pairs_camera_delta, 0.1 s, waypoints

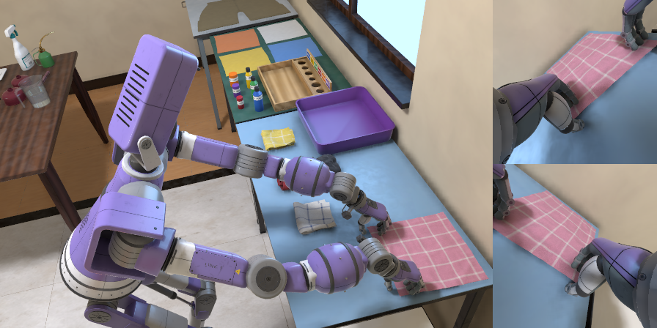R 439 350 1189, 9 75 66, 98 -17 7, 36, tips 15 21 124, 21 72 125, 4 72 125, -13 73 122. L 410 219 1343, 9 74 66, -99 4 10, 35, tips 14 -21 124, 21 -71 125, 4 -72 125, -13 -73 122. Base. Camera 1876, -13 -74 -66

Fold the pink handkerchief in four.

R: position x=+0 y=+3 z=+3 rotation rx=-0.1 ry=-0.2 rz=+0.3 grip=+1 thumb thumb_x=+0 thumb_y=+1 thumb_z=+0 index index_x=+0 index_y=+0 index_z=+0 middle middle_x=+0 middle_y=+0 middle_z=+1 ring ring_x=+0 ring_y=+0 ring_z=+0 | L: position x=+0 y=+4 z=+4 rotation rx=+0.1 ry=-0.3 rz=+0.3 grip=+1 thumb thumb_x=+0 thumb_y=+0 thumb_z=+0 index index_x=+0 index_y=+1 index_z=+0 middle middle_x=+0 middle_y=+0 middle_z=+0 ring ring_x=+0 ring_y=+0 ring_z=+0 | base forward=+0 left=+0 turn_left=+0.0
